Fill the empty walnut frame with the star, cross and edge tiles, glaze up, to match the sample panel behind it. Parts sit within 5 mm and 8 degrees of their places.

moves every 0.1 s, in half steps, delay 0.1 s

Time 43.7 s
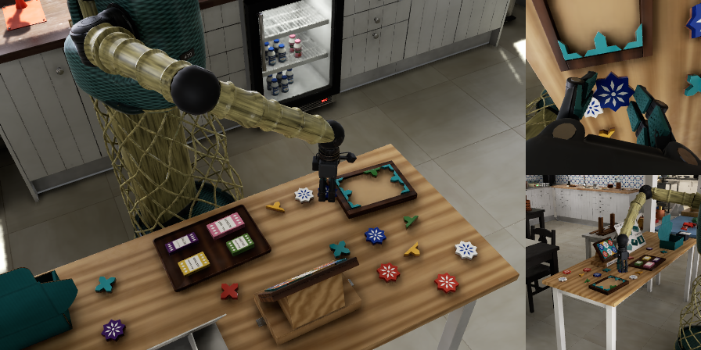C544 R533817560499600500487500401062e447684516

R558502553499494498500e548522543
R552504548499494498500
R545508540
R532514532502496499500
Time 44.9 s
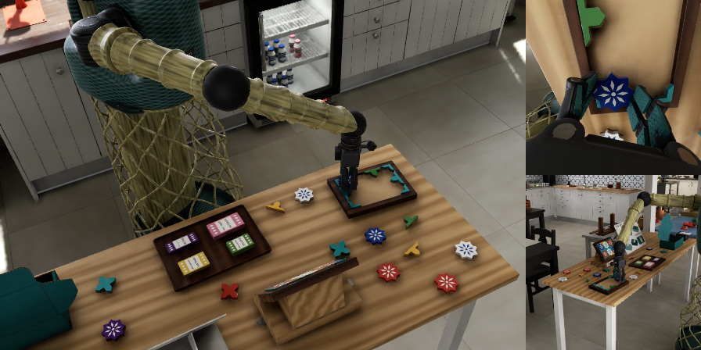C544 R550824576500600500493500400062e464694531

R500502500
R502506499
R502508499
R501510502
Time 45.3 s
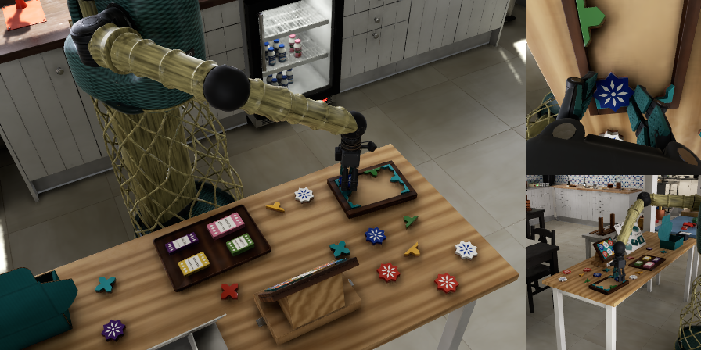C544 R550824576500600500493500400062e464695531

R498510501
R497508499
R497504499
R498502501
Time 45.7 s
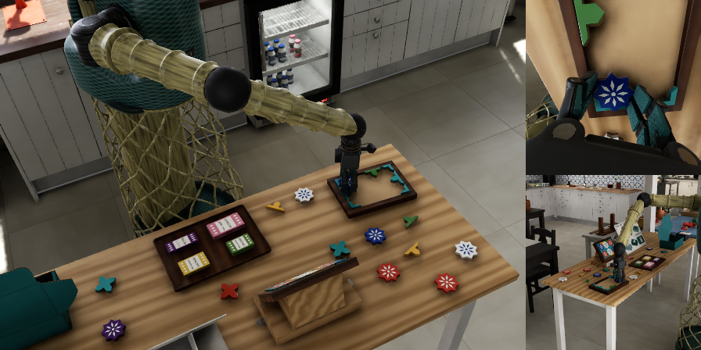C544 R550826576500600500493500400062e464696532

hold
hold
R500500500500500500510
R500500500500500500508
hold
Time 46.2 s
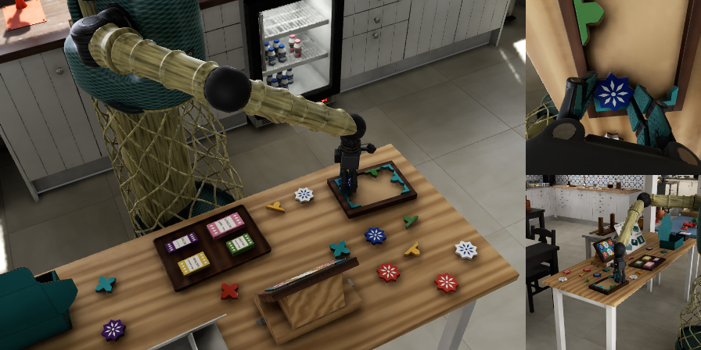C544 R550827576500600500493500400063e464696532

hold
hold
hold
R496478500
R487456494500502500494e481468481
